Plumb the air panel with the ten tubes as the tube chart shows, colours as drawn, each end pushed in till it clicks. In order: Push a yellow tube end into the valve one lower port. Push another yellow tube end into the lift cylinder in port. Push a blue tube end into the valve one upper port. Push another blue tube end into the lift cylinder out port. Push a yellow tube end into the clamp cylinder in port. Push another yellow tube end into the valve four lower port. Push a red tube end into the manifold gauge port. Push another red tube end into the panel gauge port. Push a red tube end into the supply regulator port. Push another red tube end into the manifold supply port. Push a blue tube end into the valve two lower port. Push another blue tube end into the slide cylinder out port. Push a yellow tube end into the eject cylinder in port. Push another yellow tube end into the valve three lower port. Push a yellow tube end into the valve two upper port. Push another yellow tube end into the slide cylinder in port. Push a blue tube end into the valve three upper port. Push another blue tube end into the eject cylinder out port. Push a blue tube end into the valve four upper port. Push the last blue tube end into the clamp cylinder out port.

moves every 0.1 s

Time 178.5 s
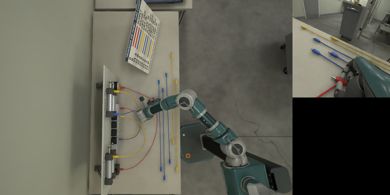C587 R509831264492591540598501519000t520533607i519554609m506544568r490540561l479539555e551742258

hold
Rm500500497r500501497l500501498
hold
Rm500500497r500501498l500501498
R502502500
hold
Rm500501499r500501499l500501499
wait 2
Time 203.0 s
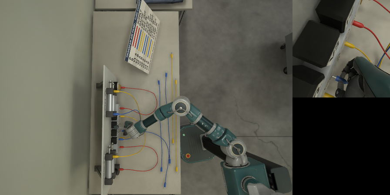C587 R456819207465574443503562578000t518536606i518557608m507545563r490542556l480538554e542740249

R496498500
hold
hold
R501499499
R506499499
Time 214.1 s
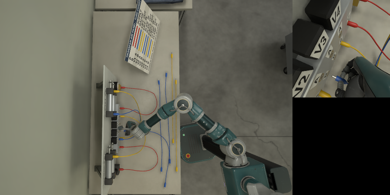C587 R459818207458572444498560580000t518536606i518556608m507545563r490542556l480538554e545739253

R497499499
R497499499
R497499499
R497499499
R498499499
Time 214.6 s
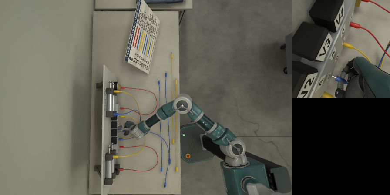C587 R456818207457571444498561579000t518536606i518556608m507545563r490542556l480538554e544739252

R498499499
R497499499
R496498499
R496498500500500501500
hold
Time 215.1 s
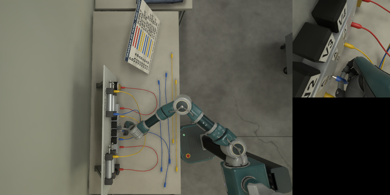C587 R455818207457571444498561580000t517536606i518557608m507545563r490542556l480538554e544739251

R497498499
hold
R498498499
R501498499
R505498499
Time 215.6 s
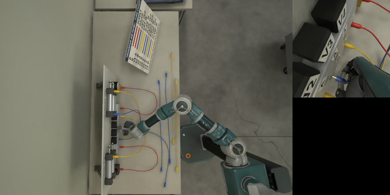C587 R456818207457571444497561580000t517536606i518556608m507545563r490542556l480538554e544739251

R511498499
R516498499
R517498499
R516499499
R513500499
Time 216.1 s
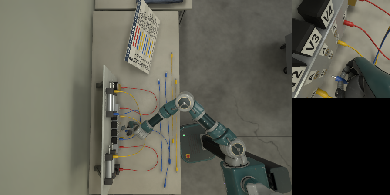C587 R462818207457571444497561580000t518536606i519556608m507545563r490542556l480538554e548739255

R510500499
R506499499
hold
hold
hold
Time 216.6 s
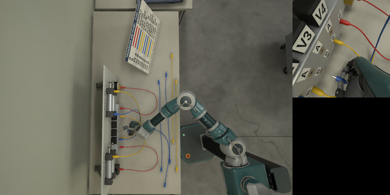C587 R464818207457571444497561579000t518536606i519556608m507545563r490542556l480538554e549739257

R500499500500499499500
R498499500500499497500
R495498500500499495500
R494498499500498493500
R495498499500498494500
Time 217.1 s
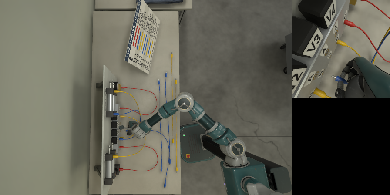C587 R462817208464574443500561579000t518536606i518556608m507545563r490542556l480538554e547739254

R497499499500499497500
R498499499500500499500
R498499499
R497499499
hold
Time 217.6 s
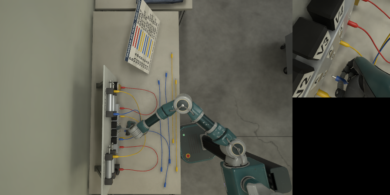C587 R460817207466575443501561579000t518536606i518556608m507545563r490542556l480538554e545739252

R499499500
hold
R501499499
hold
hold
R498500499e496499496
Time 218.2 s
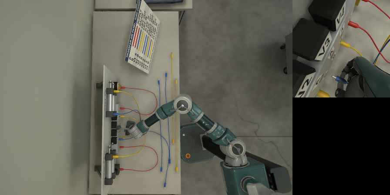C587 R460818208466575443501561579000t518536606i518556608m507545563r490542556l480538554e545739252

R495501498e494499494
R495501498
R496500499
R497499500
R498499500
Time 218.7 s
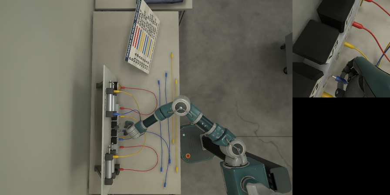C587 R457818207466575443501561579000t518536606i518556608m507545563r490542556l480538554e543739250

R498499499
R498499499
R497499499
R497499499
R498499499
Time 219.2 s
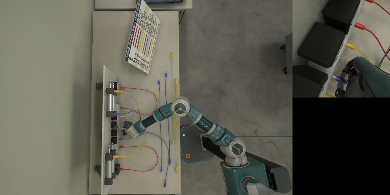C587 R455818207466575443501561579000t518536606i518556608m507545563r490542556l480538554e541739248

hold
hold
R497498499
R494498498
R493498498
R492497498
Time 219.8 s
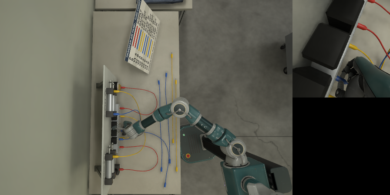C587 R454818207466575443502561579000t517536606i518557608m507545563r490542556l480538554e540739247

R491497498
R491497497
R493497497
R493497497
hold
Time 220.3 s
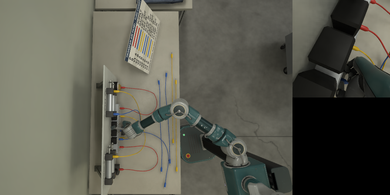C587 R452818208466575443502561579000t516536606i518557608m507545563r490542556l480538554e539740245

hold
R497498498
R500498498
R503498498
R505498498
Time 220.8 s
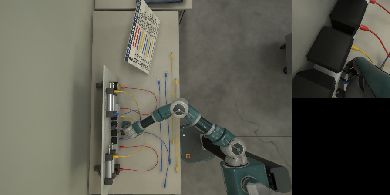C587 R453818207466575443502561579000t517536606i518557608m507545563r490542556l480538554e540740247

R505498497
R505498497
hold
hold
Rt502517490i504483489l499500500
Rt500506497i501494497l499500500
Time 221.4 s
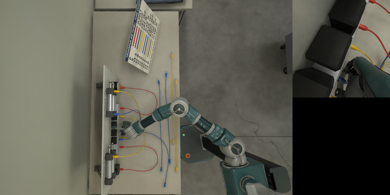C587 R453818207466575443501561579000t519536606i518557608m507545563r490542556l479538554e541739247

R503499498t500499500i500501500l501500500
Rt500499500l501500500
Rt500498500i500501500
Rt500497500i500501500
Rt499494500i499506499m500500502r500499502l500500501
